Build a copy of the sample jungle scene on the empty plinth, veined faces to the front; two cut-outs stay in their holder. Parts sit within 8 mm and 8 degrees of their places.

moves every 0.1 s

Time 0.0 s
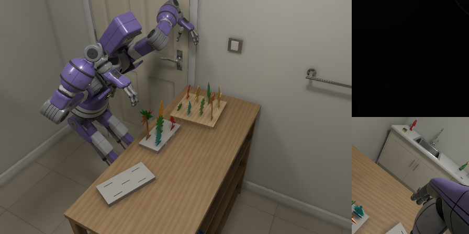C537 R443669506500600500592500461096t515488623i521606624m504606625r487607622e373674490 L514673664500600500408500538096t515512623i521394624m504394625r487393622e473648612

hold
B500499498
B499495493
B498489486
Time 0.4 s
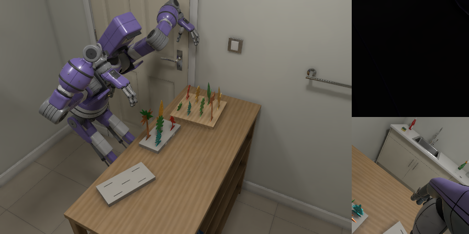C537 R441669505500600500592500460096t515488623i521606624m504606625r487607622e372674490 L514673662500600500408500540096t515512623i521394624m504394625r487393622e473648611

B497483478
B495479472
B494475466
B494472462
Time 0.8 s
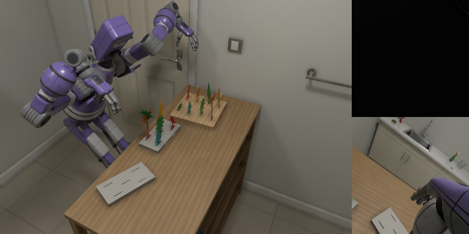C537 R424669492500600500588500452096t515488623i521606624m504606625r487607622e356674484 L511673642500600500412500548096t515512623i521394624m504394625r487393622e467648596

B493468457
B493466455
B492465452
B492464451
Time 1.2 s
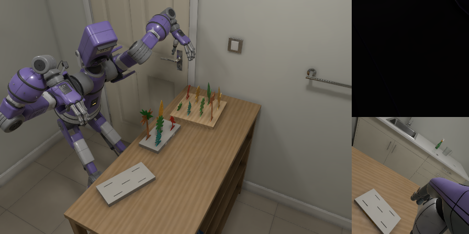C537 R400670477500600500581500442096t515488623i521606624m504606625r487607622e329674478 L506673615500600500419500558096t515512623i521394624m504394625r487393622e454648574

B492464451
B492465453
B492467455
B493471460
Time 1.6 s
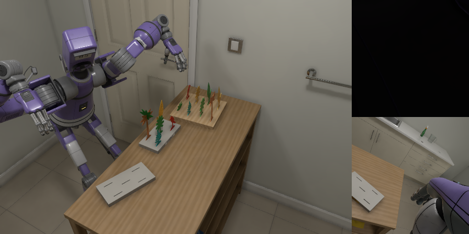C537 R367670463500600500571500429096t515488623i521606624m504606625r487607622e300674475 L493673583500600500429500570096t515512623i521394624m504394625r487393622e438648552

B494474464
B495478470
B496482475
B498486482
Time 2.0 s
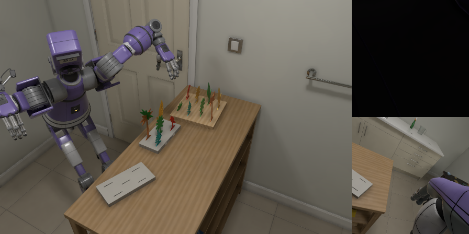C537 R348670458501600500564499423096t515488623i521606624m504606625r487607622e281674476 L484672566500600500436500576096t515512623i521394624m504394625r487393622e425648539

B499492489
hold
hold
hold
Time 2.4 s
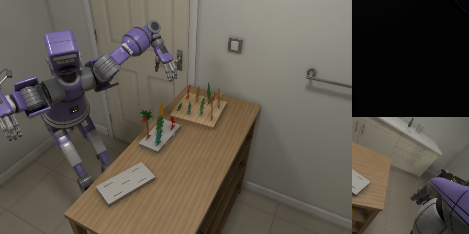C537 R346669457500600500563500423096t515488623i521606624m504606625r487607622e277674476 L483673564500600500436500577096t515512623i521394624m504394625r487393622e422648536

hold
hold
hold
hold
hold
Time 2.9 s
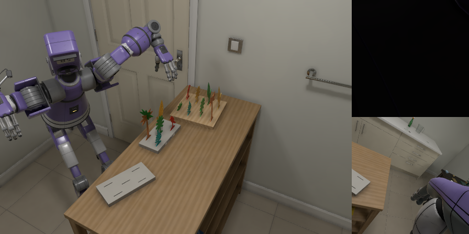C537 R346669457500600500563500423096t515488623i521606624m504606625r487607622e277674476 L483673564500600500436500577096t515512623i521394624m504394625r487393622e422648536

L503499501500499499500
L509496503499497498500e508502502
L518492507497494496500e516505503
L527488511496490493500e523507506
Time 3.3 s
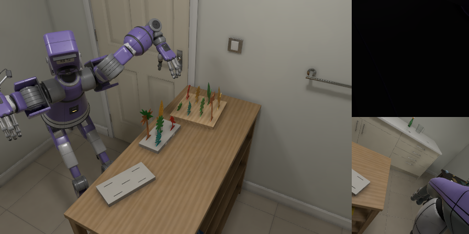C537 R346669457500600500563500423096t515488623i521606624m504606625r487607622e277674476 L489670566505600497431505573096t515512623i521394624m504394625r487393622e426649537

L534485515496488491500e528510508
L540481519496486489500e534514511
L543477522497485487500e538518514
L545474524497486486500e542522518
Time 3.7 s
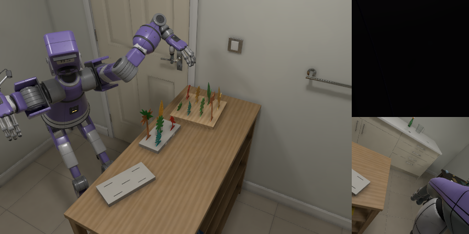C537 R346669457500600500563500423096t515488623i521606624m504606625r487607622e277674476 L507661574522597495420521556096t515512623i521394624m504394625r487393622e440654542

L546474524498487485500e544526523
L545475522500488485500e543529527
L542478517502491487500e542533532
L540483511504494489500e540534538
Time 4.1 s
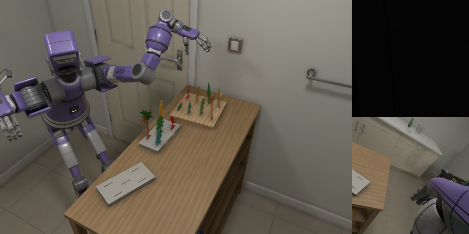C537 R346669457500600500563499423096t515488623i521606624m504606625r487607622e277674476 L527650583541591502418536544096t515512623i521394624m504394625r487393622e459666554

L538493506505497492500e535537541
L535504501505499496500e530534544
L533516498505501500500e524534546
L530529498506501504500e520531548
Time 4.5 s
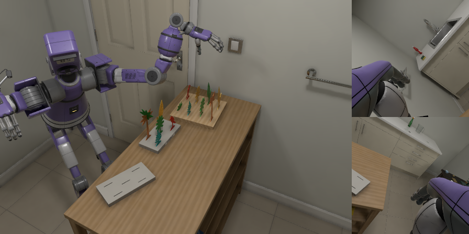C537 R346670457500600500563500423096t515488623i521606624m504606625r487607622e277674476 L542654584543590511418534546096t515512623i521394624m504394625r487393622e472680573

L526538500505501508500e514527547
L521543505503501511500e509522547
L517547509502499513500e506517545
L512546513501498514500e502513540
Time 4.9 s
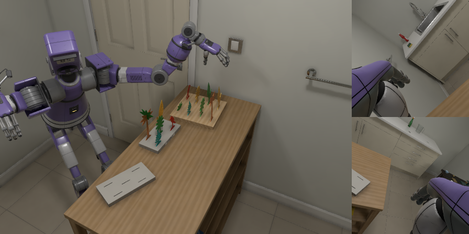C537 R346669457500600500563500423096t515488623i521606624m504606625r487607622e277674476 L550673587527595517413516547096t515512623i521394624m504394625r487393622e477690593

L507543515501497513500e500511535
L504536516500496511500e499508528
L502528514499496509500e498506521
L501519510499497507500e498502515
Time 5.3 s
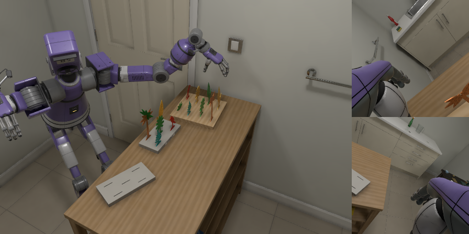C537 R346669457500600500563500423096t515488623i521606624m504606625r487607622e277674476 L550686593512598518409503542096t515512623i521394624m504394625r487393622e476694606

L500510506
L500503502500500501500
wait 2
Lm500501500r500501500
L501501501t500494501i500506501m500506500r500506500
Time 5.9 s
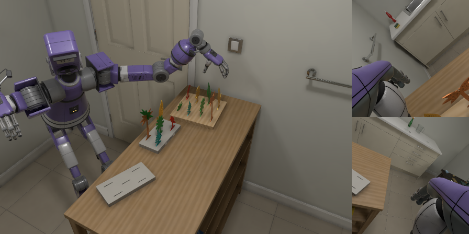C537 R346669457500600500563500423096t515488623i521606624m504606625r487607622e277674476 L550689594508598518409500541096t515512623i521394624m504394625r487393622e476694608

L502502501t500489501i500511501m500512500r500512500
L503504502t500488501i500512501m500512500r500512500
L504506503t500487500i500512500m500512500r500512500
L504507504t500488500i500511500m500512500r500512500
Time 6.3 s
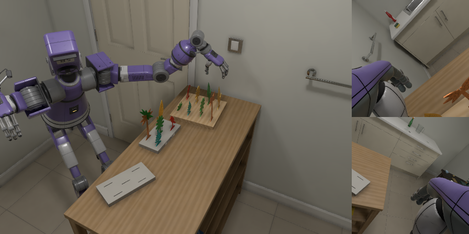C537 R346669457500600500563500423096t515488623i521606624m504606625r487607622e277674476 L552690595508598518409500541075t515498624i521409626m504408625r488408622e476694608

L505507505t500488500i500511500m500512500r500512500
L505507505t500488500i500511500m500512500r500512500
L505508504t500489500i500512500m500512500r500512500
L505508503t500490500i500512500m500512500r500512500
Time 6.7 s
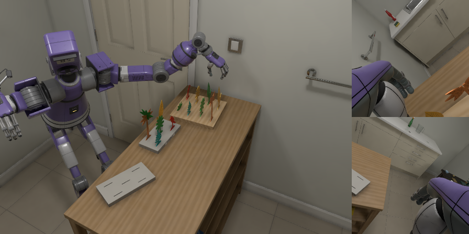C537 R346669457500600500563500423096t515488623i521606624m504606625r487607622e277674476 L554694597508598518409500541044t515483624i521424626m504424625r488424622e476695609

L505507503t500491500i500512500m500512500r500511500
L505507504t500491500i500506500m500505500r500505500
L505508504t500497500i500504500m500504500r500504500
L505508504t500496500
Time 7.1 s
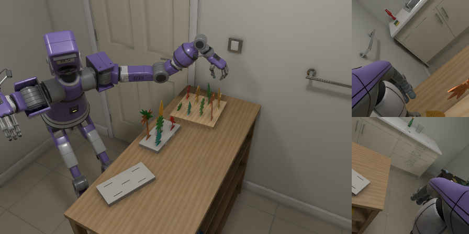C537 R346669457500600500563500423096t515488623i521606624m504606625r487607622e277674476 L556697598508598518409500541024t515473625i521434626m504434625r488434622e476696610

L505507504t500496499i500505499m500503499
L505507504t500498500i500501500m500501500
L504507504
L505507504i500498500
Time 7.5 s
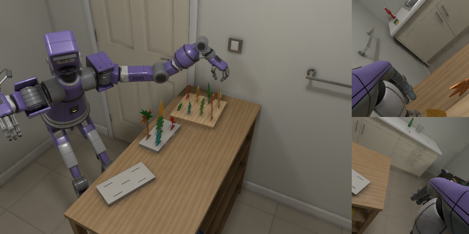C537 R346669457500600500563500423096t515488623i521606624m504606625r487607622e277674476 L558700600508598518409500541020t515471624i521437626m504436625r488435622e475697611

L505507504
L505507504
L505507504
L505507504
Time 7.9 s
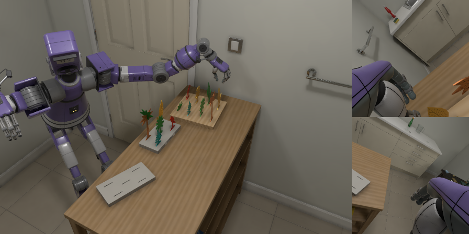C537 R346669457500600500563500423096t515488623i521606624m504606625r487607622e277674476 L560703602508598518409500541020t515471625i521436625m504436625r488435622e475697611

L504507504
L503505502
L502503501
hold
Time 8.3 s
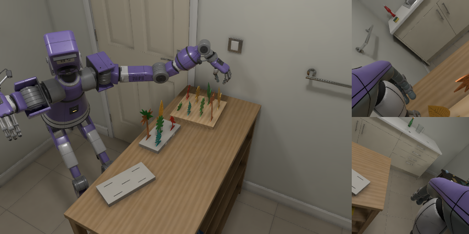C537 R346669457500600500563500423096t515488623i521606624m504606625r487607622e277674476 L562706603508598518409500541021t515471625i521436625m504436625r488435622e475697611

hold
hold
L500507501
L500515501
L500527501
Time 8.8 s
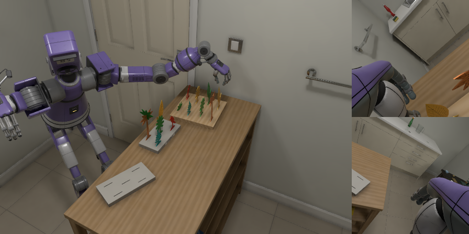C537 R346669457500600500563500423096t515488623i521606624m504606625r487607622e277674476 L562709603508598518409500541021t515471625i521436625m504436625r488435622e475700612

L500536500t500496500i500502500m500503500r500503500
L500538500t500496499i500501500m500501500
L500534500t500495499i500502500m500501500
L500524501t500499500i500501500m500501500r500501500
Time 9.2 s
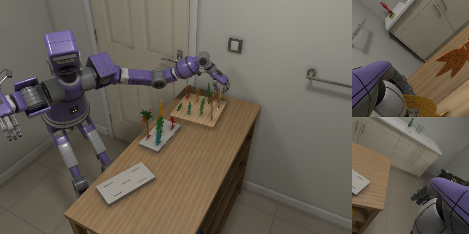C537 R346669457500600500563500423096t515488623i521606624m504606625r487607622e277674476 L562725603508598518409500541015t515467624i521437625m504437625r488438622e472710616

L500512500t500497499i500502499m500502499
L500505500t500501501i500502500m500501500
Lt500498500m500501500
Li500501500
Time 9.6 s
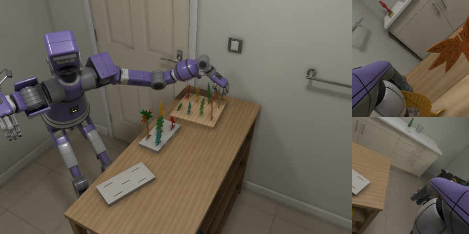C537 R346669457500600500563500423096t515488623i521606624m504606625r487607622e277674476 L562728604508598518409500541012t515466624i521439625m504439625r488438622e471712616

Lt500498500i500503500m500503500r500503500
Lt500496500i500504500m500505500r500505500
Li500504500m500505500r500505500
Lt500496500i500505500m500505500r500505500
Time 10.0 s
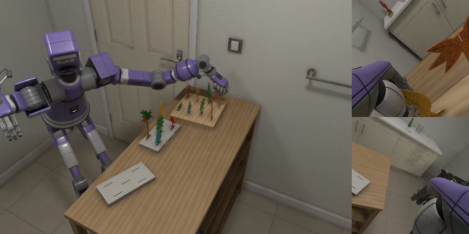C537 R346669457500600500563500423096t515488623i521606624m504606625r487607622e277674476 L562728604508598518409500541004t515462624i521443625m504444625r488443622e471712616

Lt500496500i500504500m500505500r500505500
Li500505500m500505500r500505500
Lt500499499i500501499m500501499r500505500
L500501500t500496498i500501499
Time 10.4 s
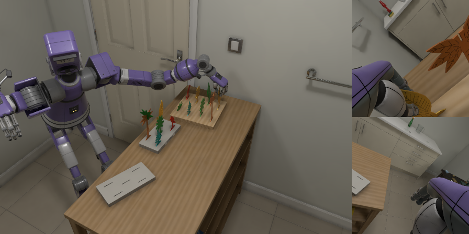C537 R346669457500600500563500423096t515488623i521606624m504606625r487607622e277674476 L562728604508598518409500541000t515462624i521447625m504447626r488450622e471712616

Lt500494498i500502499m500502499r500503500
L500498500r500503500
L500494500
L500489500
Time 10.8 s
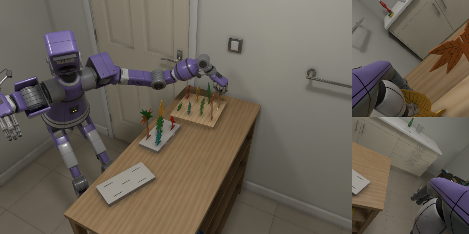C537 R346669457500600500563500423096t515488623i521606624m504606625r487607622e277674476 L562726604508598518409500541000t515460624i521446625m504447626r487453622e472711616

L500485500
L500486500
L500489500
hold
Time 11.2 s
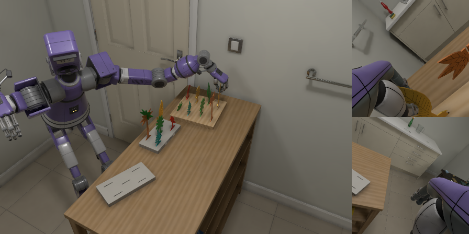C537 R346669457500600500563500423096t515488623i521606624m504606625r487607622e277674476 L562721604508598518409500541000t515460624i521446625m504447626r488453622e473708615

L500498500
hold
hold
L503499493
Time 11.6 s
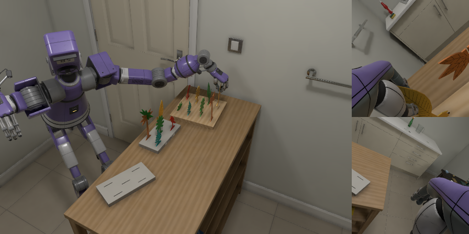C537 R346669457500600500563500423096t515488623i521606624m504606625r487607622e277674476 L562721603508598518409500541000t515460624i521446625m504447626r488453622e473708615

L507497484
L509493471500501500500
L509491458500502499500
L504490452500503499500
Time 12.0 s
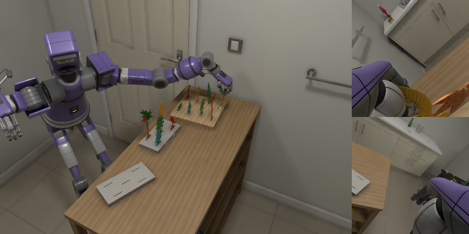C537 R346669457500600500563500423096t515488623i521606624m504606625r487607622e277674476 L566718589509598518410500543000t515460624i521446625m504447626r488453622e475703606

L499491448500503499500
L493495449500503499500
L488499448500504499500
L484501448500504499500
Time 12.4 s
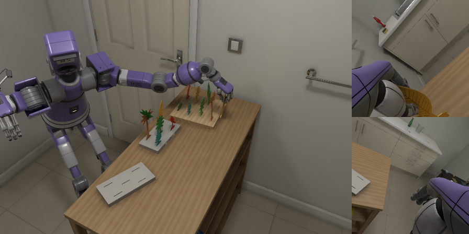C537 R346669457500600500563500423096t515488623i521606624m504606625r487607622e277674476 L562716566511598517412501548000t515460624i521446625m504447626r488453622e476703594

L480501448499504500500
L477501452499504500500
L475502453500505500500
L472502453500505500500
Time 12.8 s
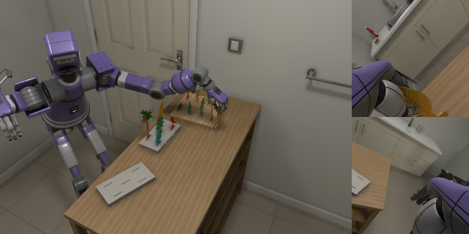C537 R346669457500600500563500423096t515488623i521606624m504606625r487607622e277674476 L552717544513598516416502554000t515460624i521446625m504447626r488453622e474708585

L469501454499504500500
L467501457499504500500
L465501458500505500500
L463505455500505500500
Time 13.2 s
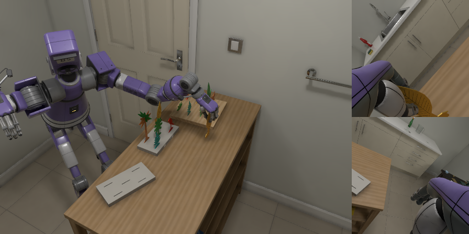C537 R346669458500600499563499423096t515488623i521606624m504606625r487607622e277674476 L539716529514598515419503558000t515460624i521446625m504447626r488453622e470713577

L463503456500504500500
L501500499500500500500
hold
hold
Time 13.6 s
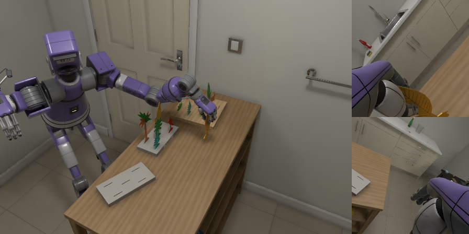C537 R345669458500600500563499423096t515488623i521606624m504606625r487607622e277674476 L537716526515598514419504559000t515460624i521446625m504447626r488453622e470714576

L500501498
hold
L500501500
L498500503
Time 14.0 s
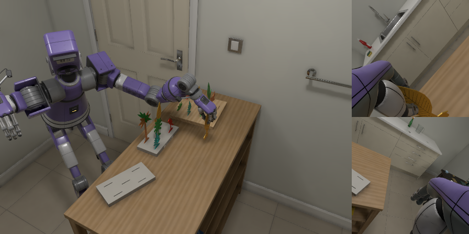C537 R345669457500600500563499423096t515488623i521606624m504606625r487607622e277674476 L537716526515598514419504559000t515460624i521446625m504447626r488453622e470714576

L497500505
L496499507
hold
hold
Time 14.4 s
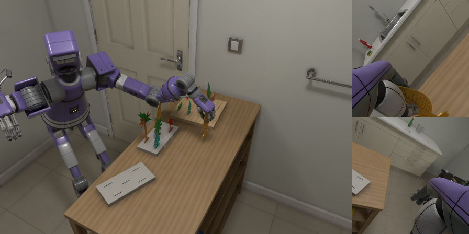C537 R345669457500600500563500423096t515488623i521606624m504606625r487607622e277674476 L535716528515598514419504559000t515460624i521446625m504447626r488453622e470715578

hold
hold
Lt501496499m500503498
Le504495510
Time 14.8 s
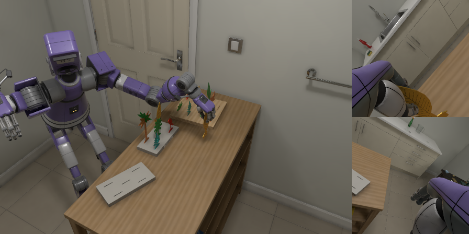C537 R346669457500600500563500423096t515488623i521606624m504606625r487607622e277674476 L535716528515598514420503559000t516461624i521446625m504448625r488453622e470715578

Le509488520
Le509486523
Le508484522
Le507483521
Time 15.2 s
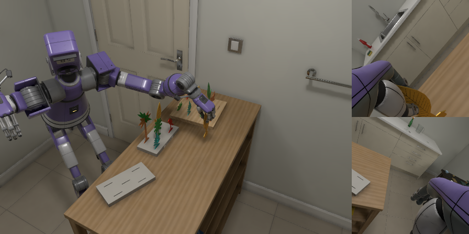C537 R346669457500600500563500423096t515488623i521606624m504606625r487607622e277674476 L535716528515598515419503559000t516461624i521446625m504448625r488453622e474709587

Le506482520
Le505481518
Le504480516
Le503480515
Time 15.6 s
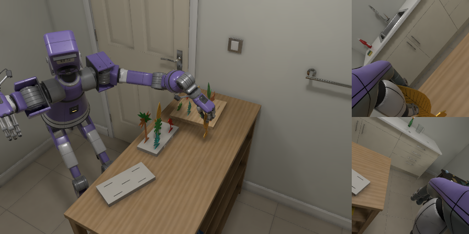C537 R346669457500600500563500423096t515488623i521606624m504606625r487607622e277674476 L535716528515598515419503559000t516461624i521446625m504448625r488453622e476701594

Lm500501500e502481513
Le502480510
Le501481509
Le500482509
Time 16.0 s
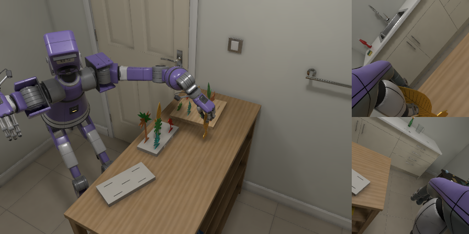C537 R346669457500600500563500423096t515488623i521606624m504606625r487607622e277674476 L535716528515598515419503559000t516461624i521446625m504447626r488453622e477692599

Le500483506
Le499482507
Le499481506
Re500500500 Le498481504
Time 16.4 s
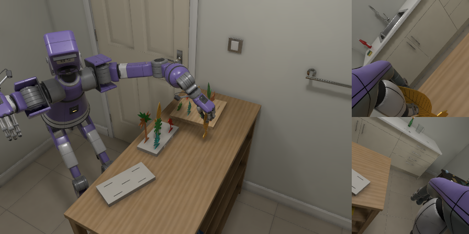C537 R346669457500600500563500423096t515488623i521606624m504606625r487607622e277674476 L535716528515598514419503559000t516461624i521446625m504447626r488453622e476684602

Le497480503
Le498482501
hold
hold
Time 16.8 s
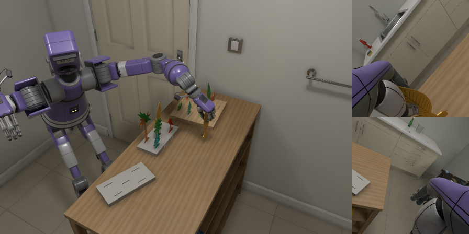C537 R346669457500600500563500423096t515488623i521606624m504606625r487607622e277674476 L535716528515598514419503559000t516461624i521446625m504447626r488453622e476678602

hold
hold
L494500496t499496499
L486500489500501500500
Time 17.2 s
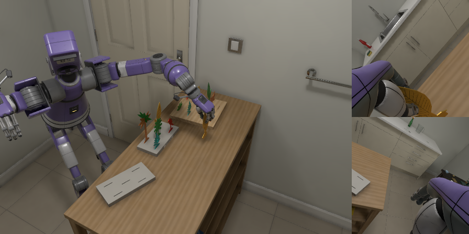C537 R346669457500600500563500423096t515488623i521606624m504606625r487607622e277674476 L534716526515598514420503559000t515461624i521446625m504447626r488453622e476678602

L476501480500503500500
L467501472500504500500
L461501468500504500500e499494485
L459502466500504500500e499494481
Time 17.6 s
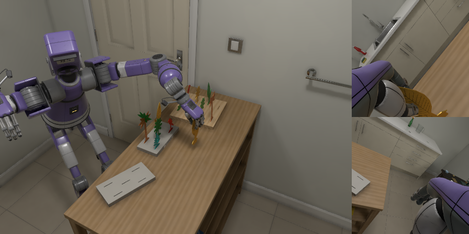C537 R346669457500600500563500423096t515488623i521606624m504606625r487607622e277674476 L521717516516598513423504563000t515461624i521446625m504447626r488453622e476677598

L459501466500504500500e498494479
L459502466499504500500e497494478
L461502467500504500500
L459501466500505500500
